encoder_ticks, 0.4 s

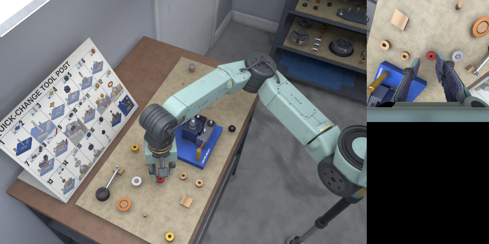R joints 29 100 -79 102 -78 98 -52, 680 189 64, 0 0 -100, 80 60 0, 37. Torso joints 584. Base. Camera 421 551 906, 28 -53 -80, -87 -48 1
2382,3184,1148,3209,1158,3168,1456,37,584,0,0,2048

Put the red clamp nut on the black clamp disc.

2366,3174,1136,3199,1144,3159,1418,37,584,0,0,2048
